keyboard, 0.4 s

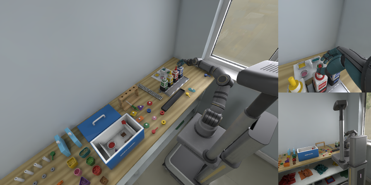R 334 839 1109, -65 75 12, 13 -5 99, 24, tips 13 21 105, 20 57 106, 5 57 105. Base. Camera 1059, -5 74 67, 100 6 0

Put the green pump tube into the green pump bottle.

> a41 f1 s22 i1 q12 l21 thumb 0 0 -1
